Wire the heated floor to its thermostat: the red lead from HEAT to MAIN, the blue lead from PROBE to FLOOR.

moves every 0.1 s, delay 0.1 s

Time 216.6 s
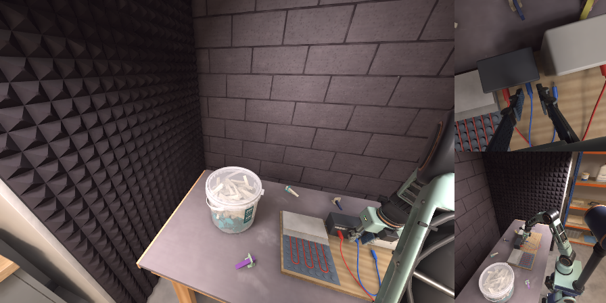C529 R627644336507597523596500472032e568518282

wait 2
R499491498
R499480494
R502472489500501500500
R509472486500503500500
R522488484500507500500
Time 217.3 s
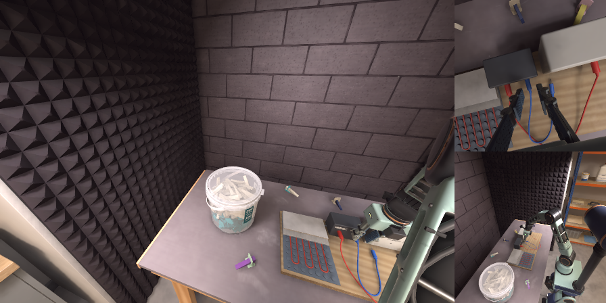C529 R627636333507597523596500471032e565515278

R532506482500510500500
R527518486500509501500
R516518492500505500500
R506511497500502499500
hold
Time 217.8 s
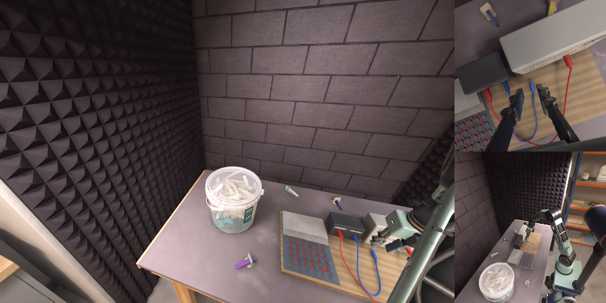C529 R639638326510597522591500459032e570518278

hold
hold
R500509500500499500500
R500518500
R500522500500499500500
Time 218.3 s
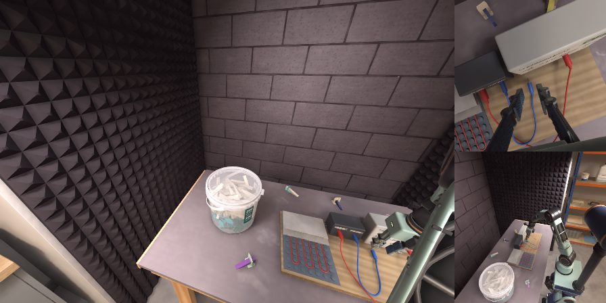C529 R639640326510597522591500459032e571518279

R500520500
R499515499500499500500
R500510499
R500508500
R500508500
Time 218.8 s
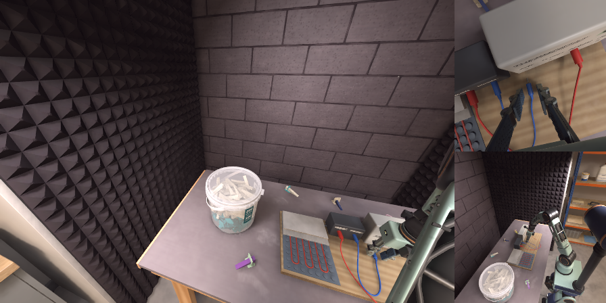C529 R639650326510597522592500460032e576522282

hold
R500502500500500500468
hold
hold
hold
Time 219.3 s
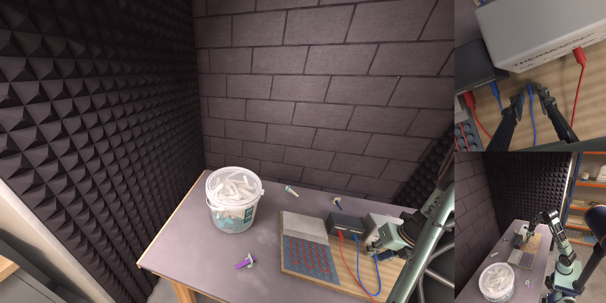C529 R639651326509597522592500460026e577522282

hold
hold
hold
hold
R500488500
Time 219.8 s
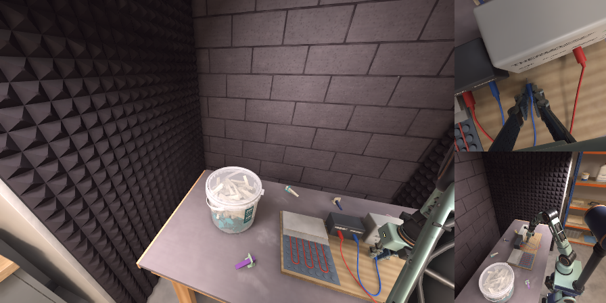C529 R639651326510597522592500460011e577522282

R501473499
R506460497500499500500
R513459493499496501500
R526480486499492501500
R535503482499490501500
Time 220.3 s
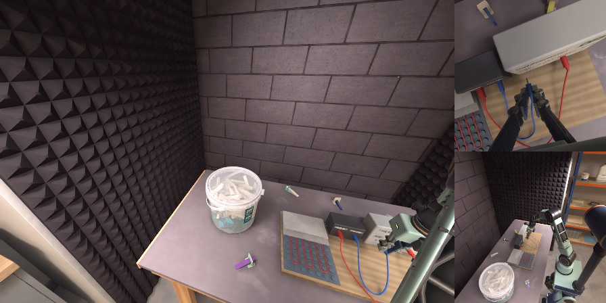C529 R642637324509597522593500463011e572518277

R527521491499493501500
R510525503e515514512
R501517506e505507510
hold
hold
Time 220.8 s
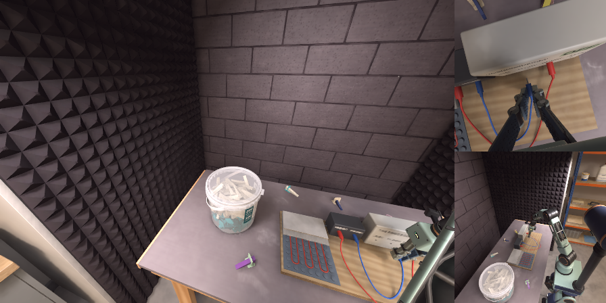C529 R652644321506598521596500472011e582524280

hold
R505501504501500500500
R510501508
R509501509
R505500509
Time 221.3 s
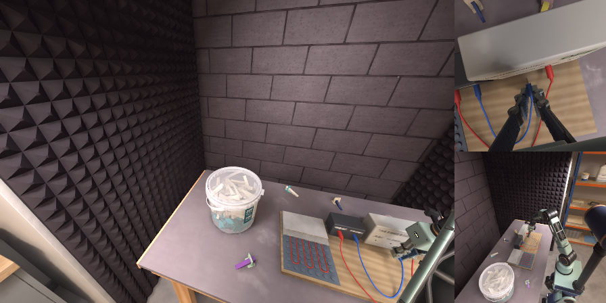C529 R654644323506597522596500472011e584526281

R502500508
R503500509
R503500509
R503500510
R504500510
